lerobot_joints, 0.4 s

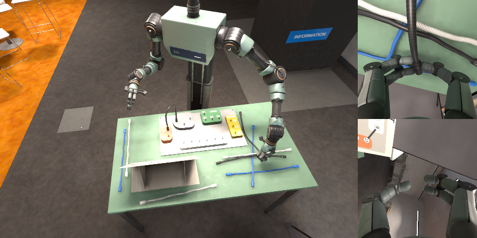R joints -14 11 128 51 -30 -59, 533 -160 421, 90 44 -1, -17 36 92, 23, tips 0 -20 129, 12 19 131, -12 20 131. L joints -21 54 73 60 -48 -60, 327 613 51, 20 7 -98, -70 71 -9, 10, tips 0 15 129, 12 -13 130, -12 -11 130. Torso joints 887. Base. Camera 1046 409 1188, -55 -29 -78, -43 90 -4
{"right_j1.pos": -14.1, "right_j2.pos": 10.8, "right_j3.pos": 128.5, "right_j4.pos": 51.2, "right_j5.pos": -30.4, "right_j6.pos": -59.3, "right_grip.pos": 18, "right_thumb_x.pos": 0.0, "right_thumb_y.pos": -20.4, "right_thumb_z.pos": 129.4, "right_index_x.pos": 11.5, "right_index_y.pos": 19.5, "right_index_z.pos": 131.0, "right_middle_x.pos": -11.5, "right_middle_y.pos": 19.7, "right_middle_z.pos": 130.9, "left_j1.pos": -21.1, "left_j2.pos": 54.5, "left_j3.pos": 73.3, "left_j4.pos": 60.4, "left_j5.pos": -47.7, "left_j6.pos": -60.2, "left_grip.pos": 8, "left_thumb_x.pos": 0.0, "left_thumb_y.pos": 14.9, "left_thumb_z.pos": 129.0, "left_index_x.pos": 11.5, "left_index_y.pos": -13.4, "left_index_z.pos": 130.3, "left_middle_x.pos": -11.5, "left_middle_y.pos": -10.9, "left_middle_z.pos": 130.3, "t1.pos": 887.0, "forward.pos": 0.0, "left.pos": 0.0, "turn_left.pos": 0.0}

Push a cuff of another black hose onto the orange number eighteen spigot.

{"right_j1.pos": -14.1, "right_j2.pos": 10.8, "right_j3.pos": 128.5, "right_j4.pos": 51.2, "right_j5.pos": -30.4, "right_j6.pos": -59.3, "right_grip.pos": 18, "right_thumb_x.pos": 0.0, "right_thumb_y.pos": -20.3, "right_thumb_z.pos": 129.4, "right_index_x.pos": 11.5, "right_index_y.pos": 19.4, "right_index_z.pos": 131.0, "right_middle_x.pos": -11.5, "right_middle_y.pos": 19.8, "right_middle_z.pos": 130.8, "left_j1.pos": -21.0, "left_j2.pos": 53.0, "left_j3.pos": 80.5, "left_j4.pos": 67.5, "left_j5.pos": -60.7, "left_j6.pos": -58.6, "left_grip.pos": 0, "left_thumb_x.pos": 0.0, "left_thumb_y.pos": -0.1, "left_thumb_z.pos": 120.0, "left_index_x.pos": 11.5, "left_index_y.pos": -0.5, "left_index_z.pos": 123.3, "left_middle_x.pos": -11.5, "left_middle_y.pos": 2.1, "left_middle_z.pos": 123.3, "t1.pos": 887.0, "forward.pos": 0.0, "left.pos": 0.0, "turn_left.pos": 0.0}
